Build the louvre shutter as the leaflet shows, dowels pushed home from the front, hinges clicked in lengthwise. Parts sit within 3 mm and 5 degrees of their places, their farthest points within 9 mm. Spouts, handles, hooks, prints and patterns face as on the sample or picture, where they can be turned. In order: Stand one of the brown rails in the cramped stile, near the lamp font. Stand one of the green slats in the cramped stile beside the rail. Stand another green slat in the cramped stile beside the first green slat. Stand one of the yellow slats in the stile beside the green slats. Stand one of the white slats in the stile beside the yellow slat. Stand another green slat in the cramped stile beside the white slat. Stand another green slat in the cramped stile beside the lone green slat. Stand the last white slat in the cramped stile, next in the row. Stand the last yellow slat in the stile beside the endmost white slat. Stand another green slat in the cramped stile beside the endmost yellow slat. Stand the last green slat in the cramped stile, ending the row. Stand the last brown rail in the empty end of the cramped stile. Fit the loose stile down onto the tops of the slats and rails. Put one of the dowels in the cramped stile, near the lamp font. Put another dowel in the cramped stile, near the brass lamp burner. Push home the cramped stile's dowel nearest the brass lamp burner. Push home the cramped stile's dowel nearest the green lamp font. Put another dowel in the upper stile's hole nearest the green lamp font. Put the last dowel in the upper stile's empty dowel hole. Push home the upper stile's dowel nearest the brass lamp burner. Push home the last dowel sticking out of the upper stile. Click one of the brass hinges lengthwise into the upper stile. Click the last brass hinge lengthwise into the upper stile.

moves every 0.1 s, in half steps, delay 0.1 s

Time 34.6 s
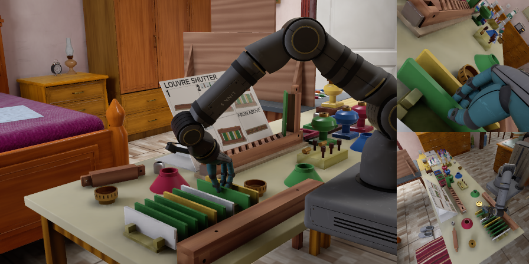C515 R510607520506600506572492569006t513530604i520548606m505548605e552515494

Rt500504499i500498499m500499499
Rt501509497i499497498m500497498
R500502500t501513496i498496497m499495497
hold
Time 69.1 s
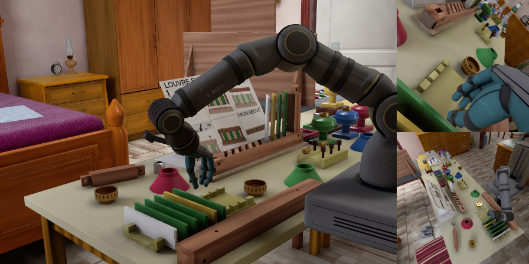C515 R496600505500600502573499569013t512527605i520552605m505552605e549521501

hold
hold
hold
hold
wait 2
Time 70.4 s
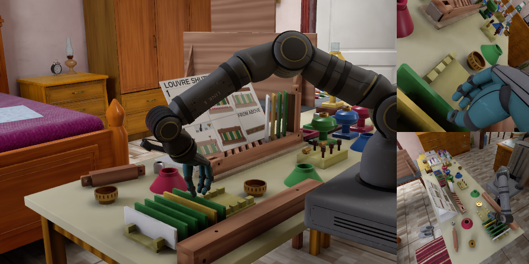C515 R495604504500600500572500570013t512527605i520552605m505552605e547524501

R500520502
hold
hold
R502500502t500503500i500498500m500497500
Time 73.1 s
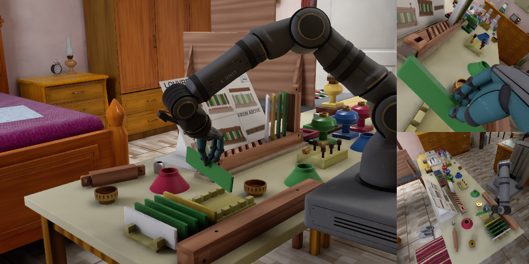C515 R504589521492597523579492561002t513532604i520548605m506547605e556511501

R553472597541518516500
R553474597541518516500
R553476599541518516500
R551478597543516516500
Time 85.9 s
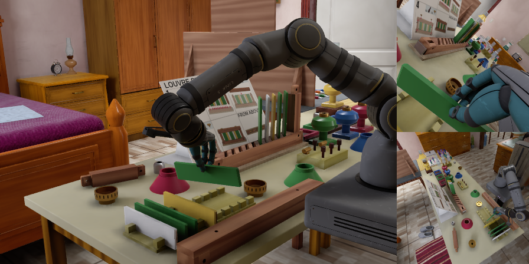C515 R501584499509596526554474580002t513532604i520547606m506547605e551517493

R574462551513468463500
R567466554513468465500
R561472560511468465500
R554476565511468465500
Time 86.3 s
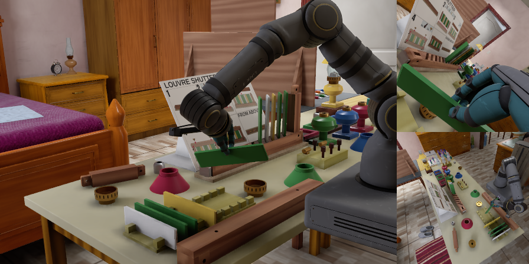C515 R515577507522590536530458586002t513532604i520547606m506547605e560507495

R548482569513468465500
R544486570513468465500
R539490574513468467500
R535492576513468467500
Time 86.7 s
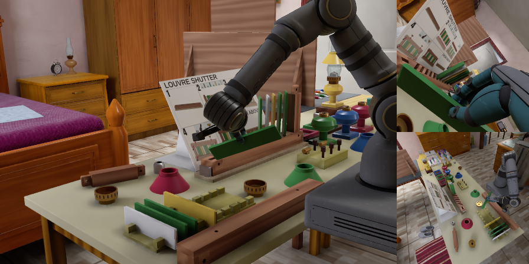C515 R523574519532582548503448586002t513532604i520547606m506547606e567501497

R529496579513468467500
R527498581513468465500
R522502582511468465500
R522504584511468465500
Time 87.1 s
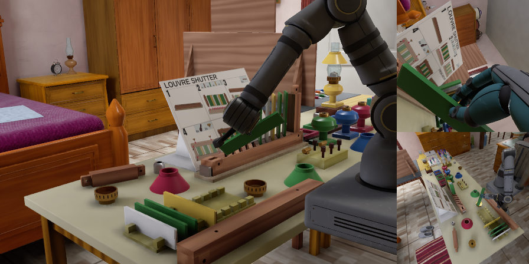C515 R529573533537570561476444580002t513532604i520547606m506547606e573498498

R518506586511468467500
R516508588513468467500
R514508590513468467500
R514510592513466467500
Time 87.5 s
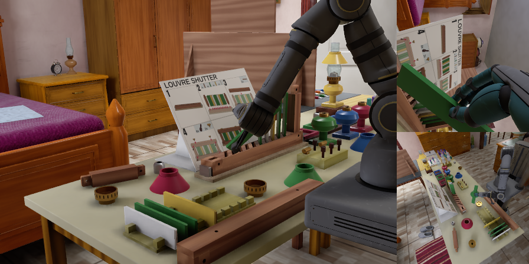C515 R532574548538558572451447569002t513532604i520547606m506547606e576497500

R514510592511466467500
R514512592511466467500
R514510592511468467500t502511496m499493497
R514512592513468467500
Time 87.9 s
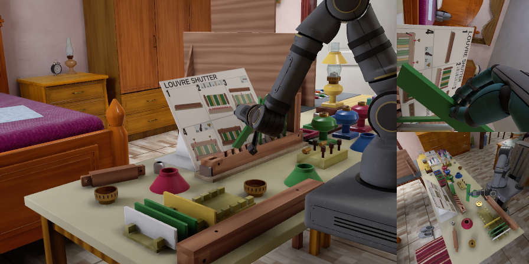C515 R534575564533545583428455553002t513532604i520547606m506547606e578496504

R514510590513466467500
R516510590513466467500
R518508588511466467500
R520506588511466467500
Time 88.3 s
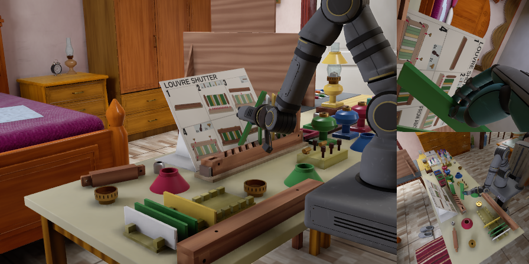C515 R536577580524533591412468534002t513532604i520547606m506546605e579497509

R522504586513466467500
R524502585513468467500
R525504579513468467500
R526506571511472471500
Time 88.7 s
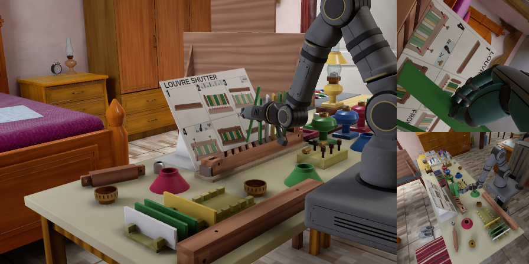C515 R540577595511522597402485515002t513532604i520547606m506546605e581499515

R519516552508478479500
R513522531503486486500
R505520513
R502510504
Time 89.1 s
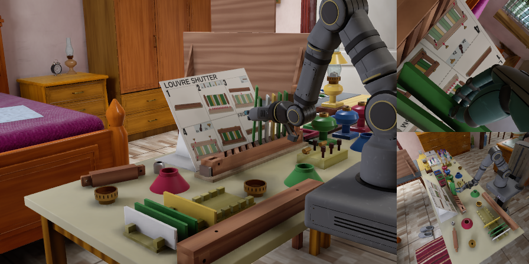C515 R543580604501517598400497502002t513532604i520547606m506546605e582501521

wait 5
R498498500
hold
hold
hold
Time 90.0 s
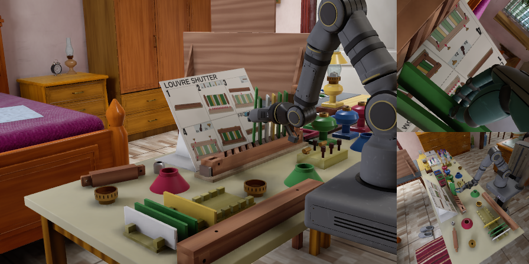C515 R543581604501518598400497502002t513532604i520547606m506546605e582502522

R502504502502498498500
R502508504
R502512502502496496500
R500516502500494498500
R498522500500494496500
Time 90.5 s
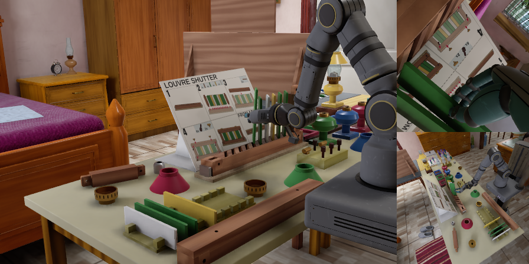C515 R543582604500517599400498500002t513532604i520547606m506546605e581503523

R498530500500494496500
R498534500
R500536500
R500526500
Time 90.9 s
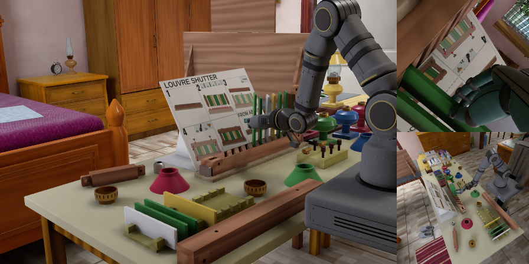C515 R542586604497516599400501497002t513532604i520547606m506546605e580505526

hold
hold
hold
Rt500508497i499495498m499496498
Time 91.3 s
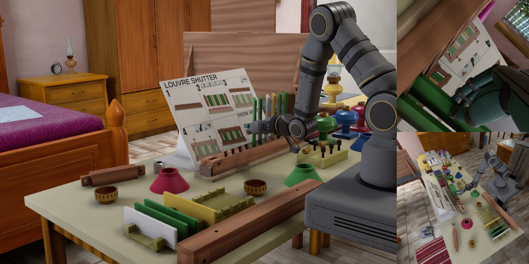C515 R542590604497516599400501497002t513532604i520547606m506546605e578508528

Rt500503499i500498499m500499499
Rt500499500i500501500m500501500
Rt500499500i500502500
Rt500498500i500502500m500502500
Rt500498500i500503500m500503500
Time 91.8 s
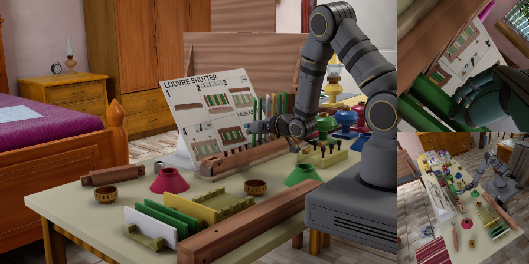C515 R542590604497516599400501497006t513530605i520549606m506548606e578508528

Rt500496500i500504500m500504500
Rt500497500m500504500
hold
hold
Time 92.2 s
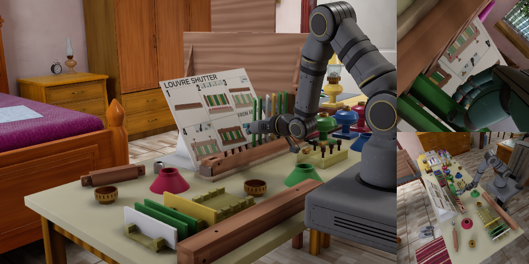C515 R542590604497516599400501497013t513527605i520552606m506552606e578508528

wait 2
R502500498
R502498482
R498494462498498500500
R480494438490496495500
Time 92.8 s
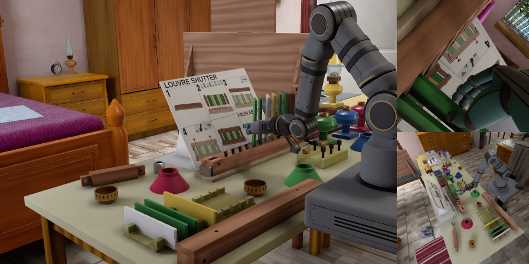C515 R543590602497516599400501497014t513526605i520553606m506553606e578507528

R461494424483494492500
R439498418471492487500
R426500415463490485500
R416500414459488482500
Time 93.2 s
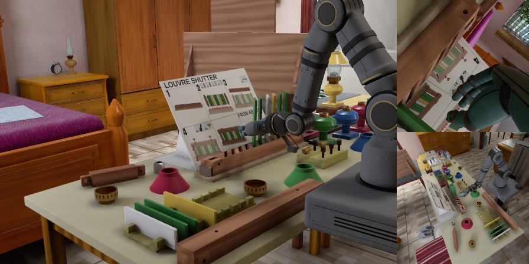C515 R535589589494528596400505493014t513526605i520553606m506553606e580502520

R416502412457488482500
R418502412457486482500
R420502410457486482500
R422502410457486482500
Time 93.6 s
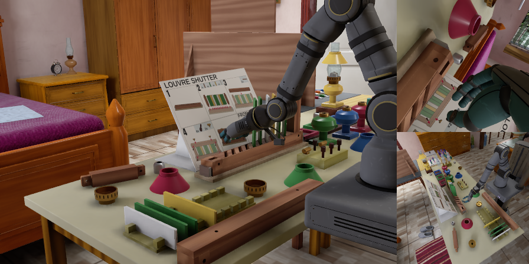C515 R521590574492551586402512483014t513526605i520553606m506553606e582497510

R424502409457488482500
R426504409457488482500
R428504407457488482500
R430504407457488482500
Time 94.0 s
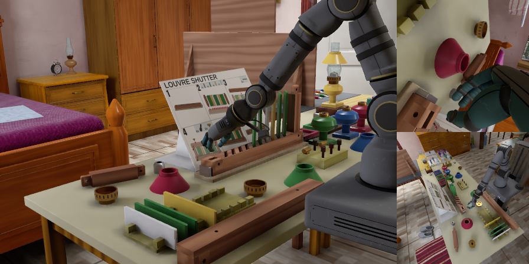C515 R507592558493571570405517472014t513526605i520553606m506553606e582496506

R432504407457488482500
R435504405457486482500
R437506404457486482500e466524523
R439506404457486482500e460528520
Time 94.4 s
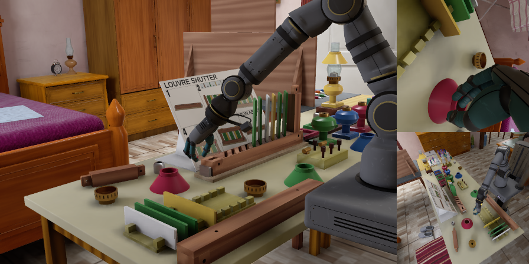C515 R496593541497587549410519461014t513526605i520553606m506553606e578498508

R441506402457488484500
R443506402457488484500
R445506402457488484500
R447506401457488482500
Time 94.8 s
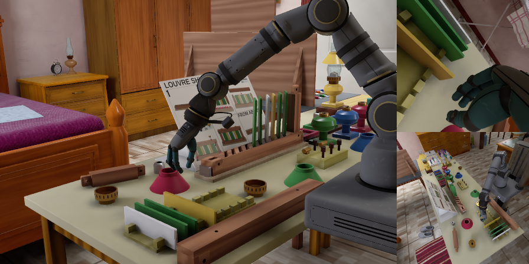C515 R485595523504596526415517450014t513526605i520553606m506553606e571503512

R449506399457488482500
R453508397457488482500
R455508397457488484500
R457508398457488484500
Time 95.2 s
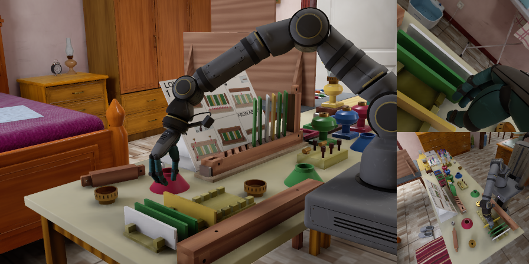C515 R477596504514599502421512440014t513526605i520553606m506553606e561512514

R459508398457488484500
R463514402459488484500
R470520411463488485500
R480530436475492490500
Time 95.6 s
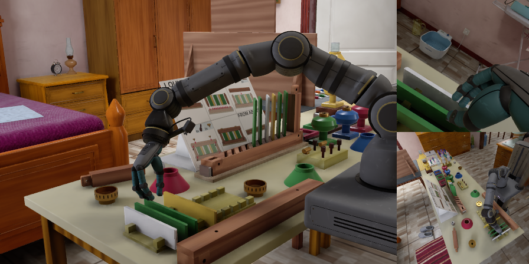C515 R470598486524595479426504433014t513526605i520553606m506553606e551525514

R487534463484496495500
R495526486
hold
hold
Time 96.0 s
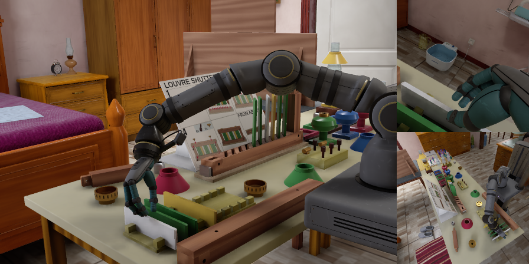C515 R468603479528591471428500430014t513526605i520553606m506553606e545535512

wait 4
R502498502
hold
hold
R502508502
R502518502
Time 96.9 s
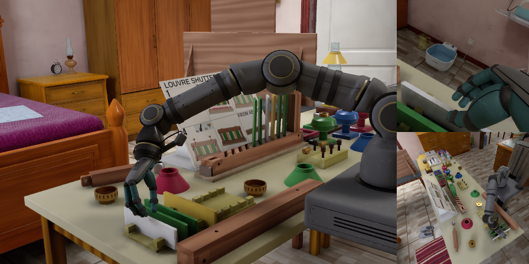C515 R468603479528591471428500431014t513526605i520553606m506553606e545535512

R502526502
R502526502498500500500
R502518502
hold
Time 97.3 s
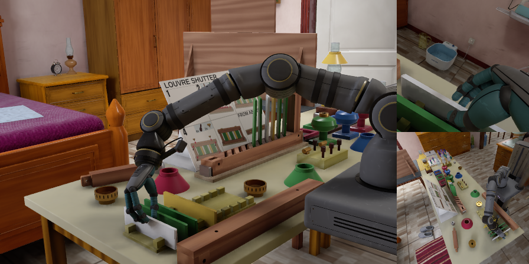C515 R468607479528591471428500430014t513526605i520553606m506553606e545537513

hold
Rt500503500i500496500m500496500
Rt500506500i500494500m500494500
Ri500494500
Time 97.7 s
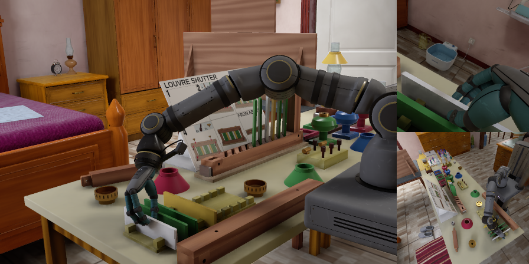C515 R468608479528591470428500431011t513527605i520551606m506551606e545538513

Rt500505500i499493500m500494500
Rt500501500i499494500m500498500
Rt500505498i499497498m499497498
Rt501510496i499496497m499496497
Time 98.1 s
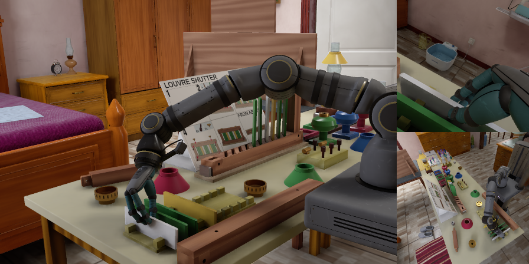C515 R468608479528591470428500431004t513530605i520546607m506547606e545538513

Rt501513495i499496497m499495497
hold
Ri499494498
hold
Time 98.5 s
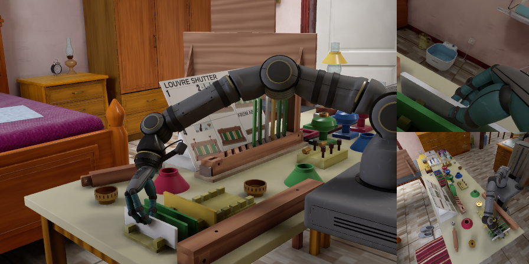C515 R468608479528591470428500430002t513532604i521547605m505547605e545538513

hold
R500478502
R500454502
R501426512504500500500
R506412525508502503500
R509408555518506506500
